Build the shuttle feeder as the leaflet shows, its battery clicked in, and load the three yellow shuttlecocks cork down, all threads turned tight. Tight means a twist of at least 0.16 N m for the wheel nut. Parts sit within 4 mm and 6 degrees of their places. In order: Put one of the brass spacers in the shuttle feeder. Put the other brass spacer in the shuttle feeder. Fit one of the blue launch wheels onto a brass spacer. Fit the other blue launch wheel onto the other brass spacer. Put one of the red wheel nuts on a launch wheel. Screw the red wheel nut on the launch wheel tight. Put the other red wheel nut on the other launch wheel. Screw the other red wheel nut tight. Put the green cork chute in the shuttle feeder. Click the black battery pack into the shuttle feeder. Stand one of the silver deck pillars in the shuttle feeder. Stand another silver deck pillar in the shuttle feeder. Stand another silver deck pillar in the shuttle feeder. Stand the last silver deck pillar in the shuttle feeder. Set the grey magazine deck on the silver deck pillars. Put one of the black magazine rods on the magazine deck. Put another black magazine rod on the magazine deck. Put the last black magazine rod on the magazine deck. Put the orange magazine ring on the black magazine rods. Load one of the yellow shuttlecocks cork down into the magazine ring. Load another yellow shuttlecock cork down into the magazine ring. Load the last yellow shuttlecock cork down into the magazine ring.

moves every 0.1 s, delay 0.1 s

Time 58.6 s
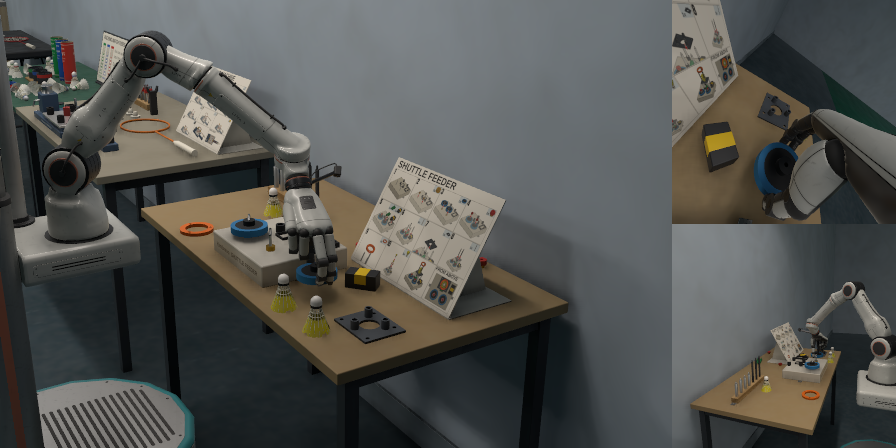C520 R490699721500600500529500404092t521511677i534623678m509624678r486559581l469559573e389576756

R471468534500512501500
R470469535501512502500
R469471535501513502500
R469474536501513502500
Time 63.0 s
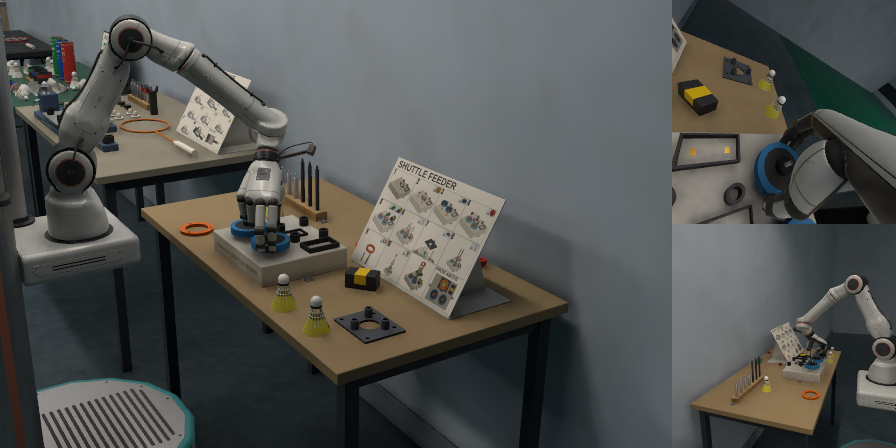C520 R460694755500600501489501401093t521510677i534624678m509625678r486560580l469559572e377569769

Rt500510500i500495500m500494500
Rt500501500i500501500m500500501
Rt500499500m500501500
Rt500499500i500502500m500502500
Rt500499500i500502500m500502499
R500499500t500498500i500503500m500503500
Rt500493500i500506500m500505500r500500504l501498503
Rr500498505l501496505
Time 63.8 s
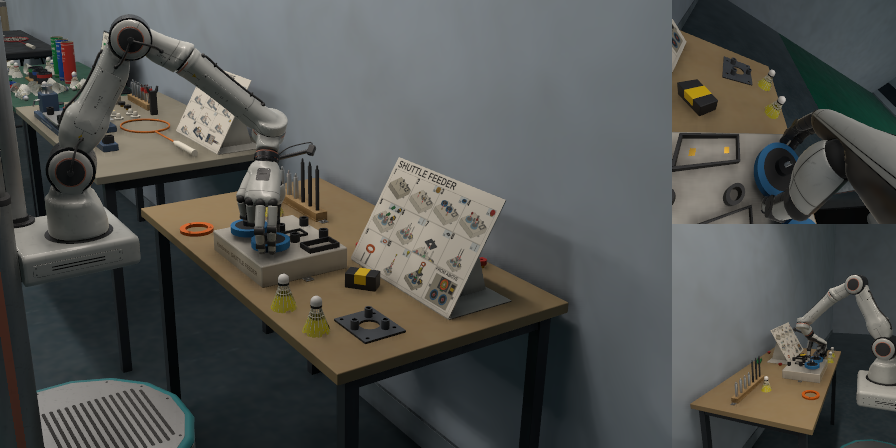C520 R460694755500600501489501401099t521507677i534627678m509628678r486560580l469559572e377569769

Rt500496500m500502500r500496506l501497507
R499498500r500498507l500499504
R499493500r500499506l500500503
R499487500r500501505l500500502
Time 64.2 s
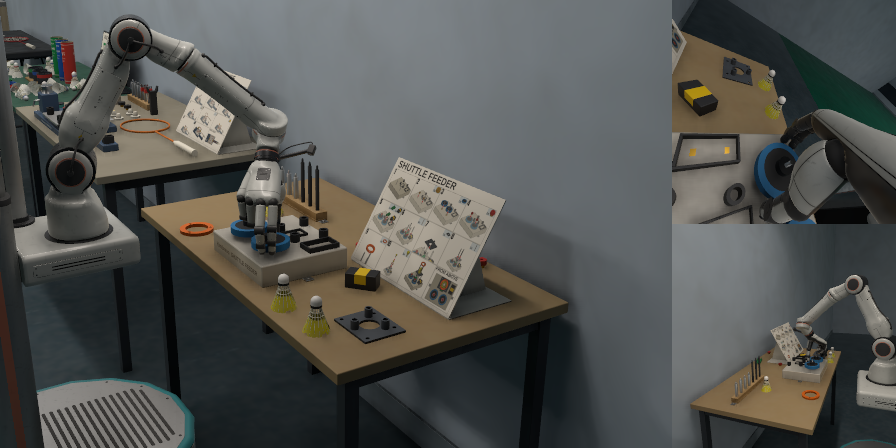C520 R460694755500600501489501401108t521502677i534631678m509631678r486557588l469556579e377569769

R499480500r500500503l501500502
R499476500r500500503l501500502
R499479499l501500503
R499486499
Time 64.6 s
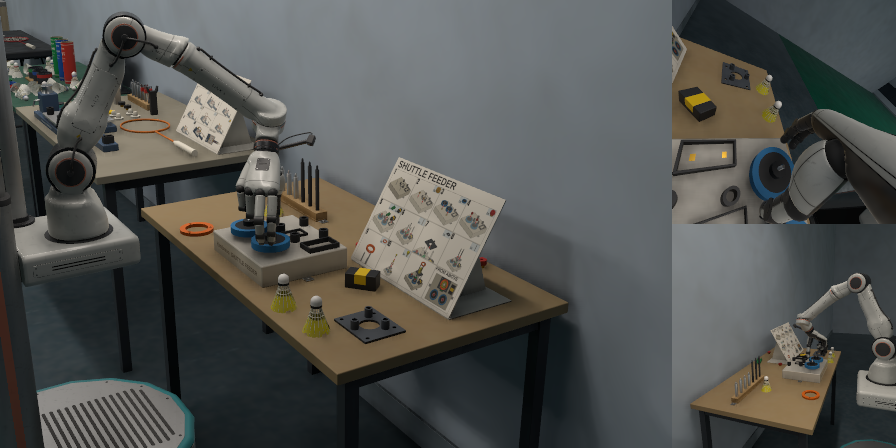C520 R460685755501600501489501401108t521501677i534631678m509631678r486557593l470556582e372567768

R499494500l500500502
R500497500
hold
hold
